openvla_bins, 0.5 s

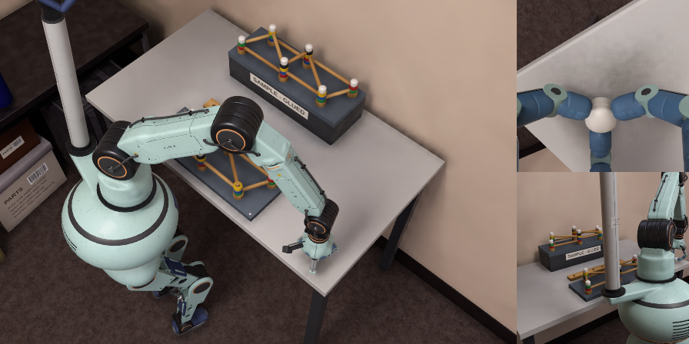R 164 252 1701, 1 56 83, 21 -81 54, 18, tips 0 -18 131, 14 8 132, -16 7 132. Base. Camera 1576, -1 -55 -83

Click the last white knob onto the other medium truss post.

87 65 104 128 128 128 6 128 128 128 128 128 128 128 128 128 128 128 128
